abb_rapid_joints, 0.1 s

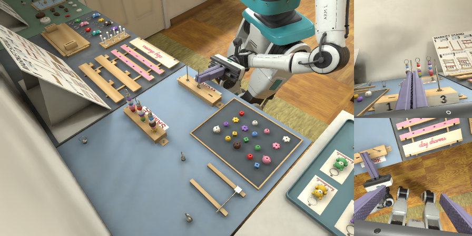R joints 105 0 -78 88 104 -102 90, 367 68 262, 0 0 -100, 0 -100 0, 128. L joints 6 40 -68 103 -83 -94 111, 436 290 57, 88 40 25, 41 -91 0, 1. Torso joints 346. Base. Camera 649 843 565, -13 -63 -77, -95 30 -8
T_ROB_R: MoveAbsJ [104.7,0.5,-78.2,87.8,104.4,-102.1,90.5], vmax, fine, tool0;
T_ROB_R: g_MoveTo 128.0;
T_ROB_L: MoveAbsJ [6.0,40.2,-68.1,102.8,-82.6,-94.0,111.5], vmax, fine, tool0;
T_ROB_L: g_MoveTo 1.5;
Set_torso [345.7];
Set_base [0.0,0.0,0.0];

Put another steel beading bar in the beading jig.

T_ROB_L: MoveAbsJ [5.9,39.8,-68.1,101.7,-82.7,-93.9,112.2], vmax, fine, tool0;
T_ROB_L: g_MoveTo 0.5;
Set_base [0.3,0.1,0.0];
